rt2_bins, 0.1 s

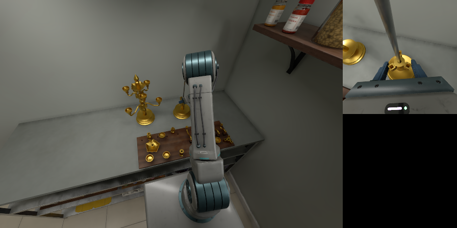R 661 -130 145, 62 23 -75, 35 -94 -1, 61. Base. Camera -1 131 783, 65 -16 -75, -24 -97 0

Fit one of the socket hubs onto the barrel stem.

0 128 128 127 128 128 128 83 128 128 128
